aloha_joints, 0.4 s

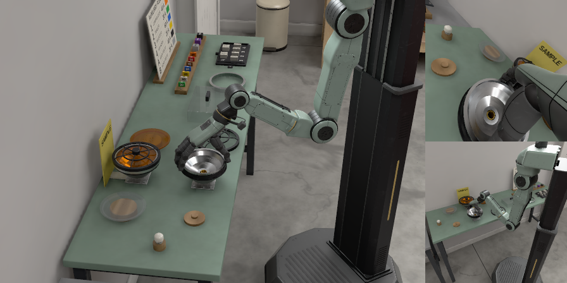R joints 15 2 121 4 -87 0, 554 -88 87, 2 6 -100, 98 -22 0, 115, tips 20 -27 140, 27 138 141, 6 139 142, -16 134 141. Torso joints 667. Base. Camera 1364 1588 1404, -38 -75 -55, -89 46 -1
[0.264, 0.039, 2.120, 0.076, -1.512, 0.002, 1.00, 0.020, -0.027, 0.140, 0.027, 0.138, 0.141, 0.006, 0.139, 0.142, -0.016, 0.134, 0.141, 0.667, 0.000, 0.000, 0.000]

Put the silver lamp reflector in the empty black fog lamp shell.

[0.266, 0.041, 2.114, 0.077, -1.517, 0.002, 1.00, 0.019, -0.028, 0.139, 0.027, 0.140, 0.140, 0.006, 0.140, 0.141, -0.016, 0.135, 0.141, 0.667, 0.000, 0.000, 0.000]
